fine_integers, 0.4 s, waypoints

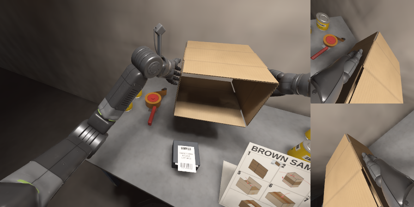R 516 -287 395, 40 88 -24, 64 -46 -61, 30, tips 56 104 74, 26 144 97, 4 154 102, -18 145 97, -40 121 88. L 542 -101 394, 15 -96 -24, -75 -26 61, 30, tips 56 -104 74, 27 -144 97, 4 -154 102, -18 -145 97, -40 -123 85. Base. Head 5 47. Camera 73 4 705, 68 6 -73, 9 -100 0
51592,-28655,39487,-18657,-4400,-9162,2958,5555,10413,7409,2641,14376,9678,421,15365,10177,-1775,14472,9749,-3956,12058,8821,54178,-10075,39376,17458,-6744,7317,3011,5581,-10362,7409,2664,-14373,9650,424,-15373,10176,-1771,-14466,9746,-3955,-12295,8457,0,0,0,890,8196

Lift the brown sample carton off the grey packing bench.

51566,-28204,39494,-18444,-4483,-9080,1442,5540,10413,7419,2734,14165,9938,442,14852,10802,-1800,14406,9721,-3975,12045,8722,53960,-10540,39485,17211,-6847,7228,2681,5582,-10361,7407,2659,-14329,9663,444,-14636,10963,-1669,-14237,10020,-3946,-12284,8470,272,1824,-133,881,8196
